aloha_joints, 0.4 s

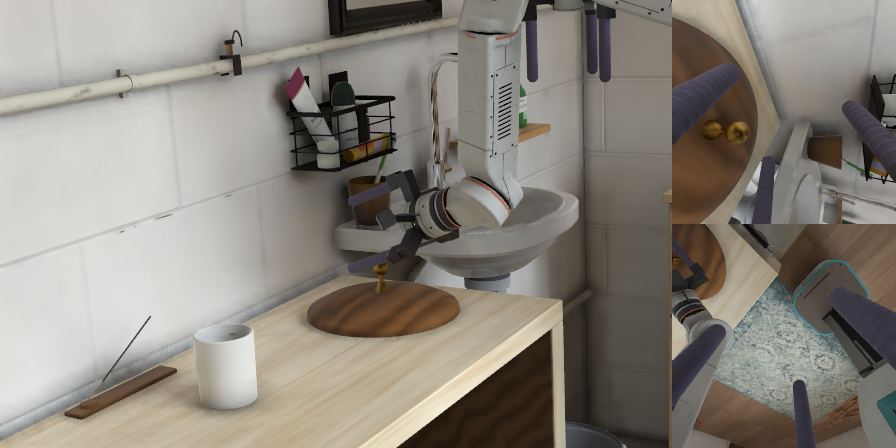R joints 126 14 81 105 94 99 -124, 426 86 371, 0 0 -100, 0 -100 0, 116. L joints 120 19 9 112 -30 67 -125, 720 242 121, 92 -9 -38, 37 -3 93, 116. Torso joints 775. Camera -220 1721 560, 55 -81 -23, -83 -55 -7
[2.087, 0.326, 0.152, 1.961, -0.518, 1.174, -2.173, 1.00, 2.206, 0.249, 1.418, 1.841, 1.639, 1.730, -2.169, 1.00, 0.775]

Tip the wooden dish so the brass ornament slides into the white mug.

[1.933, 0.303, 0.199, 1.763, -0.509, 1.114, -2.141, 1.00, 2.206, 0.250, 1.419, 1.844, 1.638, 1.728, -2.165, 1.00, 0.775]
